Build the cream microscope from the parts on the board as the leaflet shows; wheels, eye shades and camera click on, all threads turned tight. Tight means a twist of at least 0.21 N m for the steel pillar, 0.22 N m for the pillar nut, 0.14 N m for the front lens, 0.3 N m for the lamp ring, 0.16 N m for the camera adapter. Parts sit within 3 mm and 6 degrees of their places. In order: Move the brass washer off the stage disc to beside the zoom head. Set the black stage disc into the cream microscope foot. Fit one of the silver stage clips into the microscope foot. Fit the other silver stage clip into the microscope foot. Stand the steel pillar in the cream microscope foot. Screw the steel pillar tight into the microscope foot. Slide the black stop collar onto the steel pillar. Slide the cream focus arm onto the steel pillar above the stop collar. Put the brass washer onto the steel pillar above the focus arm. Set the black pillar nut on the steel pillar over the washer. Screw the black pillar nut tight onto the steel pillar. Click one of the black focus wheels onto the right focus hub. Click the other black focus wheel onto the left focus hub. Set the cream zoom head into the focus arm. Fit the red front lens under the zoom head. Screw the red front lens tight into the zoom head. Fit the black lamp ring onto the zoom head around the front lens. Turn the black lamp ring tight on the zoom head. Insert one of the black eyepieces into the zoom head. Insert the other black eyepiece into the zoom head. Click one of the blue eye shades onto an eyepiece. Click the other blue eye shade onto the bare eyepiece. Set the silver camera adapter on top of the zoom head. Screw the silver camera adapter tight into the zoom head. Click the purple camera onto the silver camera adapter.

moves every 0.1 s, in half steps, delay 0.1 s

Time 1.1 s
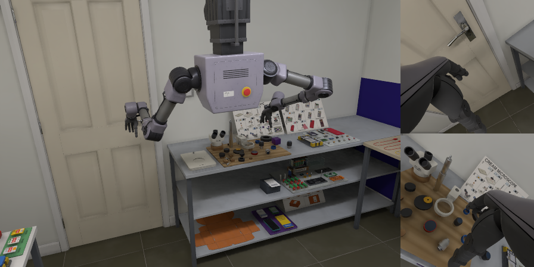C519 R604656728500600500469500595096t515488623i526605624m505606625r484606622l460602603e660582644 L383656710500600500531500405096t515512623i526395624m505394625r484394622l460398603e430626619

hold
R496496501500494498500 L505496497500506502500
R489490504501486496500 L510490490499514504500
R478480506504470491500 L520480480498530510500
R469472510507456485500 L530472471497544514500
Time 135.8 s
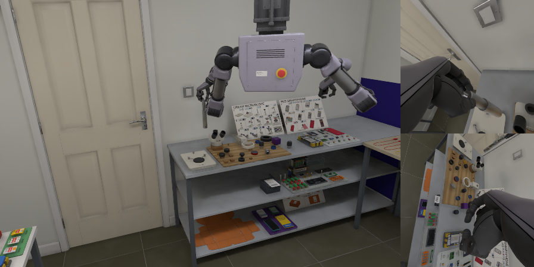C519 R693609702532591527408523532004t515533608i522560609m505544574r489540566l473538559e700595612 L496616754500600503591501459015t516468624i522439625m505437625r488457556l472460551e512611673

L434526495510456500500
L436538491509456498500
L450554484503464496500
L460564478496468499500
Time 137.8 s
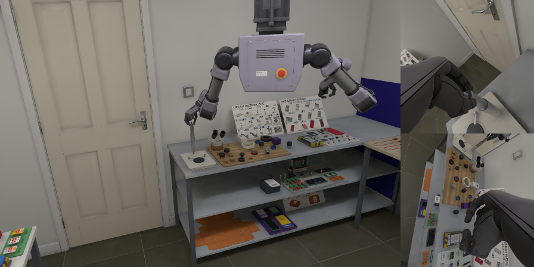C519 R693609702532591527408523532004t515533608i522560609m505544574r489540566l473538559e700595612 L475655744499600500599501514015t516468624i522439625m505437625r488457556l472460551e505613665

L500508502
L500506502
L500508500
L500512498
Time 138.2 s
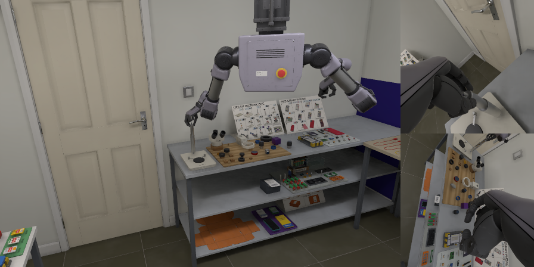C519 R693609702532591527408523532004t515533608i522560609m505544574r489540566l473538559e700595612 L475656744498600500599502514015t516468624i522439625m505437625r488457556l472460551e506613666

L500496498
Lt503462481
L500498500
hold
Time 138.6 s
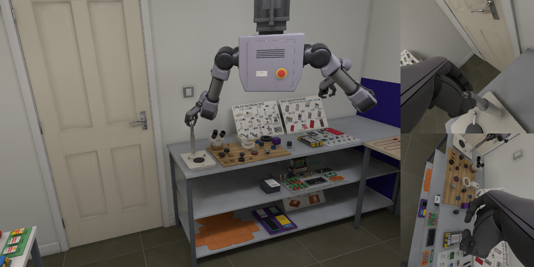C519 R693609702532591527408523532004t515533608i522560609m505544574r489540566l473538559e700595612 L475657744499600499599501514015t515468624i522439625m505437625r488457556l472460551e505613666

hold
hold
hold
L500498500502500500500
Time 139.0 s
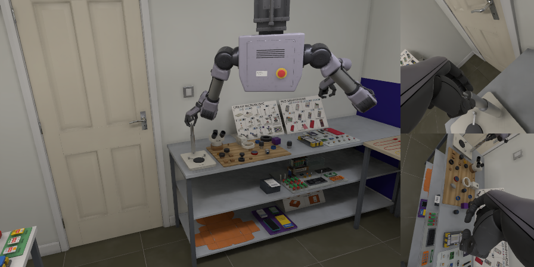C519 R693609702532591527408523532004t515533608i522560609m505544574r489540566l473538559e700595612 L475656744499600500599501514015t514468624i522440625m505437625r488457556l472460551e505613666

L500500500
L500504500
L500506500
L500508500
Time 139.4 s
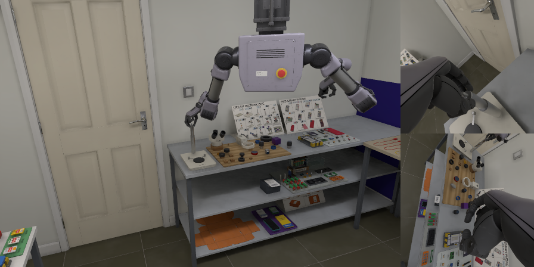C519 R693609702532591527408523532004t515533608i522560609m505544574r489540566l473538559e700595612 L476658744498600500599501514015t514468624i522440625m505437625r488457556l472460551e506613665

L500508500t507462481i499519492m500522488
L498504500
hold
hold
L498508498
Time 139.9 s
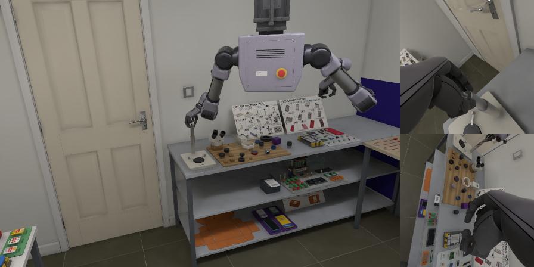C519 R693609702532591527408523532004t515533608i522560609m505544574r489540566l473538559e700595612 L475659744498600501599502514015t514469624i522440625m505437625r488457556l472460551e506613665

L500510498500502500500
L500510498500520500500
L500510498500540500500
L500510498500556500500
L500510498500566500500
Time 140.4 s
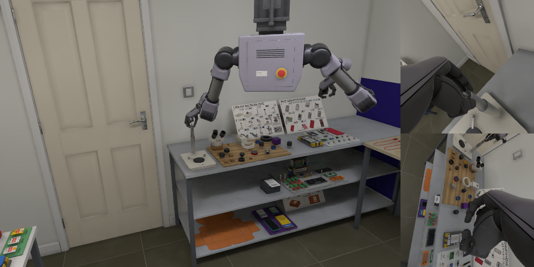C519 R693609702532591527408523532004t515533608i522560609m505544574r489540566l473538559e700595612 L476659744498600501600502494015t515469624i522440625m505437625r488457556l472460551e503615658

L501510496500572500500
L503510496500574500500
L501510496500574500500
L501510496498574498500
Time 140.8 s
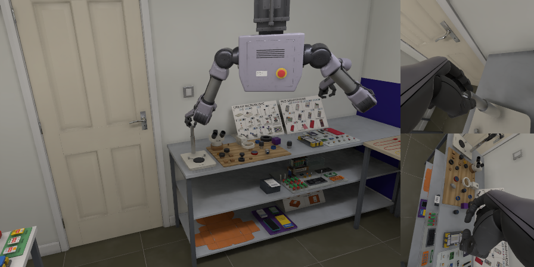C519 R693609702532591527408522532004t515533608i522560609m505544574r489540566l473538559e700595612 L476659744499600502582502443015t515469624i522440625m505438625r488457556l472460551e491613645

L501510496498574498500
L501510496500572498500
L501510496500572498500
L501510496500572498500
